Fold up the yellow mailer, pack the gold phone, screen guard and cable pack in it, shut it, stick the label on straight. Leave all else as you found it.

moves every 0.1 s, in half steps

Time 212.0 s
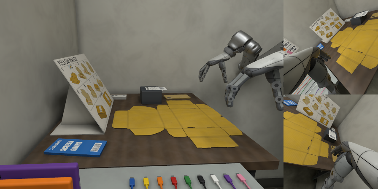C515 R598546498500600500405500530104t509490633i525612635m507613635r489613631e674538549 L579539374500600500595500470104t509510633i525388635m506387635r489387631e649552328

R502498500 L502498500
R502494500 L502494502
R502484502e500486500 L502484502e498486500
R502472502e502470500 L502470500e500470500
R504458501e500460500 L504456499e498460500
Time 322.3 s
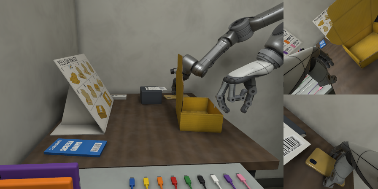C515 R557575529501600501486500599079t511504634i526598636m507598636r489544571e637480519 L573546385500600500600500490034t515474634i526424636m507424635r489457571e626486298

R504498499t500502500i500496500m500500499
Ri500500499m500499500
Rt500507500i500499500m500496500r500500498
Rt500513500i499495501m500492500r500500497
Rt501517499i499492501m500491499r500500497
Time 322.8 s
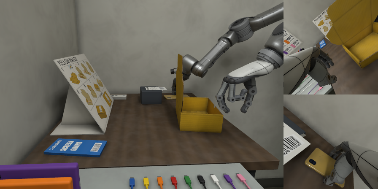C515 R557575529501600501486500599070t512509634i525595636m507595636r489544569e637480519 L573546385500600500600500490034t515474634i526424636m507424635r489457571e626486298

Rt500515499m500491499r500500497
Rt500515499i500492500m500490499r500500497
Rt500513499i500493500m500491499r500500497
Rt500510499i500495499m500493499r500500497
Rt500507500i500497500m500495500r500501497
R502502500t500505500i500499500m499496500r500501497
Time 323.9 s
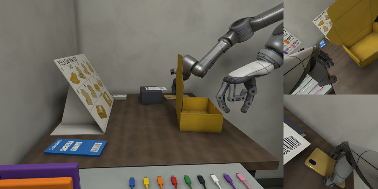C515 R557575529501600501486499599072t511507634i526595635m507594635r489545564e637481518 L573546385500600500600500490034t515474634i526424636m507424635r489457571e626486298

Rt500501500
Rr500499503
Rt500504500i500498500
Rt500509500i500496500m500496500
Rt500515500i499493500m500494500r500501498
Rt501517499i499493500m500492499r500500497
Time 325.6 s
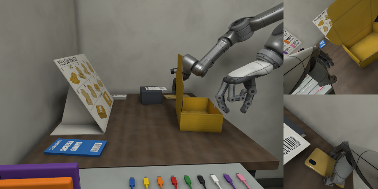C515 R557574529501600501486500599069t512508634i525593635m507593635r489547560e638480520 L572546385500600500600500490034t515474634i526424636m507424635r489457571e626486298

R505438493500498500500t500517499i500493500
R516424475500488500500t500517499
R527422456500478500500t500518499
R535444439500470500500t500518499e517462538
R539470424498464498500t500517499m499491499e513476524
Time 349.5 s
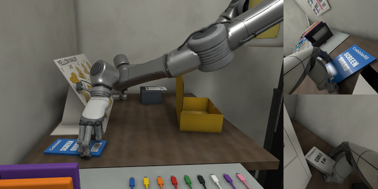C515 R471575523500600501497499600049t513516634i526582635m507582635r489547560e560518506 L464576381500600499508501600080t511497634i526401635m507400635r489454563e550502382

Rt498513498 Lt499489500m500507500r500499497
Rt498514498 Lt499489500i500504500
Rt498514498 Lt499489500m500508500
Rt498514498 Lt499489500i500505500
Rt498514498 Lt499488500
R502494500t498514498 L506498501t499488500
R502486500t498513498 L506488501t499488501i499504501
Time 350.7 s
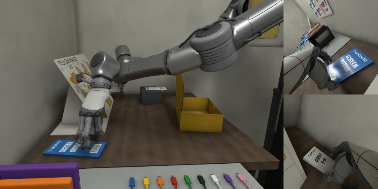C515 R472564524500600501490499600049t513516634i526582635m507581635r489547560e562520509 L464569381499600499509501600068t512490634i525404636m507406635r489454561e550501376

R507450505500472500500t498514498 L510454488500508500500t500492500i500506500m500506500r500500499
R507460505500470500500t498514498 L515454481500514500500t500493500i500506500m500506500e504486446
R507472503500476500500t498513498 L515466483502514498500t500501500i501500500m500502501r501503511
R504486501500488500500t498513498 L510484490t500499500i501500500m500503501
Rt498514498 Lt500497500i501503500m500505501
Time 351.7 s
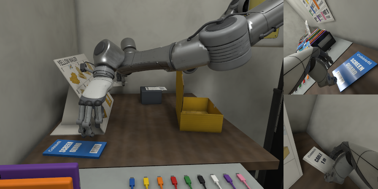C515 R473555524500600501469499595049t513516634i526582635m507581635r489547560e566524515 L467559377500600500517500598042t514477634i526415636m507422636r490457571e552499364

Rt497514498 Lt501496500i500506500m500506500
Rt497514498 Li500506500m500506500
Rt497514498 Lt501496500i500507500m500506500
Rt497514498 Lt501496500i500507499m500506499
Rt497514498 Lt501496500i500507499m500506499
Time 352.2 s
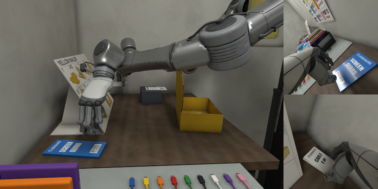C515 R472555524500600501469499595049t513516634i526582635m507581635r489547560e566524515 L467560377500600500517500598027t515472634i526425635m507432635r490457571e552499364

Rt497514498 Lt501496500i500506500m500506500
Rt497514498 Lt501496500i500504500m500505500
Rt497514498 Lt501496500i500504500m500505500
Rt497513498 Lt501496500i500505500m500505500
Rt497513498 Lt501496500i500505500m500505500
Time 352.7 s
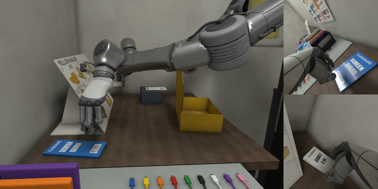C515 R472555524500600501469499595049t513516634i526582635m507581635r489547560e566524515 L467560377500600500517500598013t516466634i526433635m507440635r490457571e552499364

Rt497514498 Lt501495500i500505500m500505500
Rt497514498 Lt501495500i500505500m500504500
Rt497514498 Lt501496500i500505500m500503500
Rt497514498 Lt501496500i500505500
Rt497513498 L502500502t500503500i500497500m500491500
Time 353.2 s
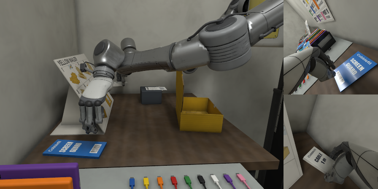C515 R472555524500600501469499595049t513516634i526582635m507581635r489547560e566524515 L467560377500600500517500598000t517459634i526440636m507445635r490457571e552499364

Rt497513498 L502508502500496500500t499507500i500492500m500487500
Rt497514498 L503516504500494500500t498511500i500488500m500485500
Rt497514498 L505518503500494500500t498512500i500488500m500487500
Rt497514498 L505520503498494500500t498512500i500489500m500488500
Rt497513498 L503522504498494500500t498511500i500489500m500488500
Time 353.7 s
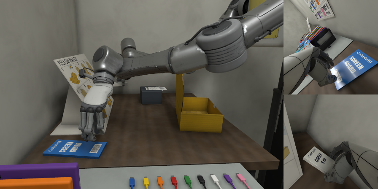C515 R472555524500600501469499595049t513516634i526582635m507581635r489547560e566524515 L467565378500600499512501599035t514475634i526424636m507423635r490457571e552501368

Rt497513498 L503520504t498511500i500489500m500489500
Rt497514498 L505516503500498502500t498511500i500489500m500489500
Rt497514498 L504514501500498502500t498511500i500489500m500489500
Rt497514498 L502512500500498500500t498511500i500489500m500489500
Rt497513498 L502510502500498500500t498511499i500489500m500489500
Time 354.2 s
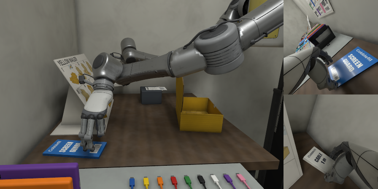C515 R473555524500600501469499595049t513516634i526582635m507581635r489547560e566524515 L466570378500600499510501599070t512492634i526406636m507406635r490457571e551502372

Rt497513498 L502508502t498511499i500489500m500489500
Rt497514498 L504506501t498511500i500489500m500489500
Rt497514498 L504504501t499509500i500492500m500492500
Rt497514498 L504508499
Rt497513498 L504514499
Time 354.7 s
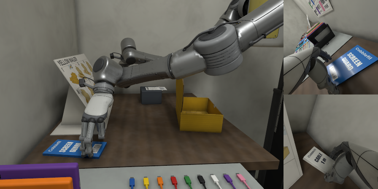C515 R473555524500600501469499595049t513516634i526582635m507581635r489547560e566524515 L467573378500600499510501600097t509506634i526392636m507393636r490457571e552503373

Rt496513498 L504516499
Rt496514498 L502510502
Rt496514498 L502504502
Rt496514498
Rt496513498
Rt496513498
Rt496514498
Rt496514498 Lt500497500i499502500m500503500
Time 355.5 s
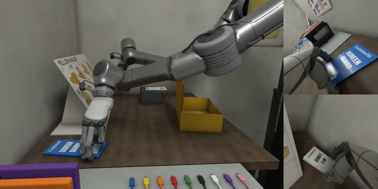C515 R472555524500600501469499595049t513516634i526582635m507581635r489547560e566524515 L467575379500600499510501600097t509506634i526392636m507393636r490457571e552504375

Rt496514498 Lt501494500i499506500m500506500
Rt496513498 Lt501491500i500509500m500510500
Rt496513498 Lt502490500i500510500m500510500
Rt496514498 Lt500497500i501500500m500502500r500500499
Rt496514498 Lt500493501i500501501m500502500r500500497
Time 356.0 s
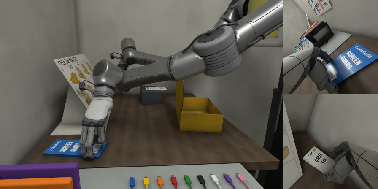C515 R472555524500600501469499595049t513516634i526582635m507581635r489547560e566524515 L467575379500600499510501600081t511498634i526400636m507401636r490457571e552504375

Rt496514498 Lt500490501i500502501m500503500
Rt496513498 Lt500491501r500500497
Rt496513498 L504498499t500491500i499504499m500506499r500500497
Rt496514498 L504500499t500492500r500500497
Rt496514498i500494499 Lt500492500i500504500r500500497
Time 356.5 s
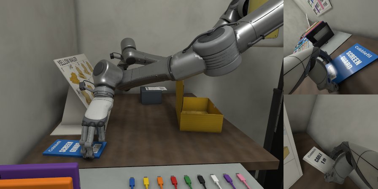C515 R472555524500600501469499595049t513516634i526582635m507581635r489547560e566524515 L467575379500600499510501600079t511497634i525401635m507402635r490457565e552504375

Rt496514498 L504502499t500491500m500504500r500500497
Rt496513498 Lt500491500r500499497
Rt496513498 Lt500491500i500503500r500499497
Rt496514498 Lt499491500
Rt496514498 Lt499491500r500499498
Rt496514498 Lt499491501
Rt496513498 Lt499491501r499498499
Rt496513498 Lt499491501
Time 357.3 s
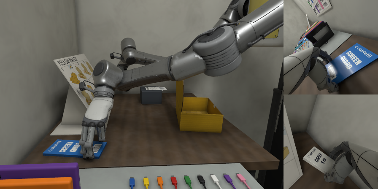C515 R473555525500600501469499595049t513516634i526582635m507581635r489547560e566524515 L467575379500600499510501600079t511497634i526401635m507402635r489454560e552504375

Rt496514498 Lt499491500
Rt496514498 Lt499491500
Rt496514498 L510500500t499491500
Rt496513498 L520500500t499491500
Rt496513498 L533502500t499491501m499505500
Rt496514498 L546502498t499491501e519514462
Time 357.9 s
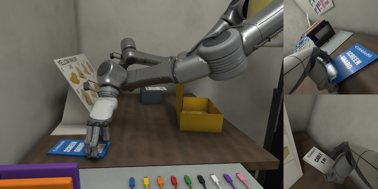C515 R472555525500600501469499595049t513516634i526582635m507581635r489547560e566524515 L471575379499600499510501600079t511496634i526401635m507401635r489453560e554506371

Rt496514498 L554500496t499491501
Rt496514498 L554500496t499491500
Rt496513498 L547502500t499491500
Rt496513498 L537502501t499492500
Rt496514498 L524500500t499492500
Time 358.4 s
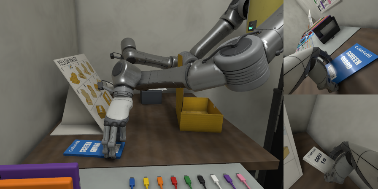C515 R473555524500600501469499595049t513516634i526582635m507581635r489547560e566524515 L482575379499600499510501600079t511496634i526401635m507401635r489453560e561511361

Rt496514498 Lt499492500
Rt496514498i499494499 L506502499t498492500
Rt496513498 Lt498492500
Rt496513498 Lt498492500
Rt496514498 L504500499t499496500i500501500m500502500
Rt496514498 Lt500499500i499500500m500500501
Rt496514498 L502498500t500501500i500499500m500499500
Rt496513498 Li500499500m500499500
Rt496513498 L498496500t500501500i500499500
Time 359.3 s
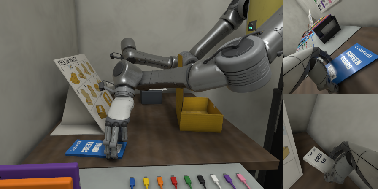C515 R472555524500600501469499595049t513516634i526582635m507581635r489547560e566524515 L483575379500600499510501600082t511498634i526400635m507400635r489453560e562511360

Rt496514498 L488496502t500501500i500498500m500499500
Rt496514498 L476496504t499505500i500495500m500495500
Rt496514498 L466498504t499506500i500493500m500493500r500502505
Rt496513498 L460498505i500495500r501503507
Rt496513498 L460498505r501503507
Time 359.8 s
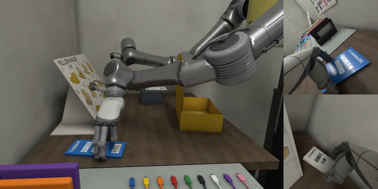C515 R472555524500600501469499595049t513516634i526582635m507581635r489547560e566524515 L474575379500600499510501600095t510504634i526393635m507393635r489456566e557508367

Rt496514498 L464496505r500501506
Rt496514498 L474496505r500500504
Rt496514498m500493498 L484496503
Rt496513498
Rt496513498
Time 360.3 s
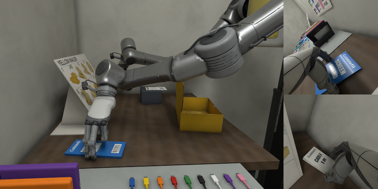C515 R472555525500600501469499595049t513516634i526582635m507581635r489547560e566524515 L468575380500600499510501600096t510505634i526393635m507393635r489456571e553505374

Rt496514498m500494499
Rt496514498
Rt496514498 Lt500497500i500504500m500503500
Rt496514498 L504498501500498500500t501496500i500505500m500505500
Rt496514498 Lt501496500i500505500
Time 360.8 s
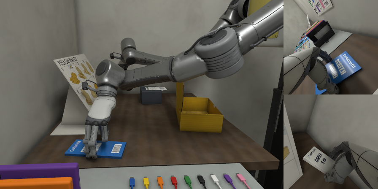C515 R472555524500600501469499595049t513516634i526582635m507581635r489547560e566524515 L469575380500600499509501600088t510501634i526397635m507397635r489456571e553505374

Rt496514498 Li500501500m500500499
Rt496514498 L502500500t500495501i500503501m500502500
Rt496514498 L502504500t500499500i500501500
Rt496514498 Lt500497500i500502500
Rt496514498 L504502501t500491500i500504500m500505500r500500498
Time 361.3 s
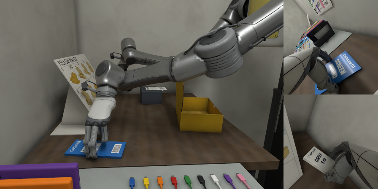C515 R473555524500600501469499595049t513516634i526582635m507581635r489547560e566524515 L468576380500600499509501600083t511498634i526399636m507398635r489456571e553505375

Rt496514498 Lt500483500i499508500m500509500r500500497
Rt496514498 Lt500483500i499508501r500500497
Rt496514498 Lt500486500i499507500r500500497
Rt496514498 Lt500491500i500505500m500505500r500500497
Rt496514498 Lt500494500i500504500m500504500r500500497
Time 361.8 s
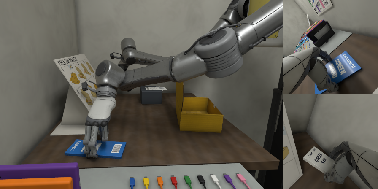C515 R473555525500600501469499595049t513516634i526582635m507581635r489547560e566524515 L468576380500600499509501600079t511496634i526401635m507401635r489456566e553505375

Rt496514498 Lt500491500i500505500r500499497
Rt496514498 Lt500490500m500504500r500499497
Rt496514498 Lt500490500r500499497
Rt496514498 Lt500490501
Rt496514498 Lt500490501r500499498
Rt496514498m500493498 Lt500490501
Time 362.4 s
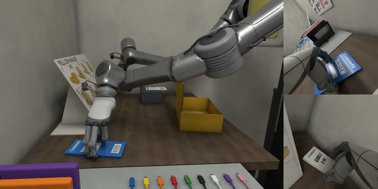C515 R473555524500600501469499595049t513516634i526582635m507581635r489547560e566524515 L468576380500600499509501600079t511496634i526401635m507401635r489455561e553505375

Rt496514498 Lt500490500r500499499
Rt496514498 Lt500490500r500499499
Rt496514498 Lt500490500
R502494502500496500500t496514498 L504498501t500490500
R504488501500490500500t496514498 L504490501t499490500
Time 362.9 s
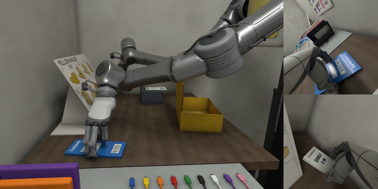C515 R473555525500600501467499595049t513516634i526582635m508581635r489547560e567524515 L468576380500600499509501600079t511496634i526401635m507400635r489454560e553505375

R506486501500486500500t496514498 L504480501t499490500i499506501m500505500
R506484501500484500500t496514498 L504472499t499490500e493486493
R507484503500484500500t496514498i499494500 L504466497t499490500
R505484503500486500500t496514498 L503458495500502500500t499490500
R504484501500486500500t496514498 L504450489500512500500t499490500
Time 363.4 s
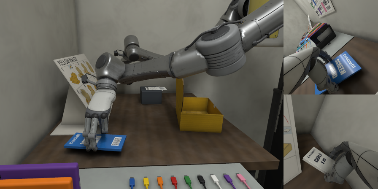C515 R473551525500600501455499589049t513516634i526582636m508581635r489547560e569526519 L469568380500600499509501600079t511497634i526401636m507401635r489454560e552503370

R504484501500484500500t496514498 L507440472500524500500t499490500i500505500
R506484501498484500500t496514498 L511442461502530500500t499489500m500504500
R506486501498486500500t496514498 L513452459502532500500t499489500
R504488501500490502500t496514498 L509468470500524500500t499490500e511480449
Rt496514498 L505486485t499490500
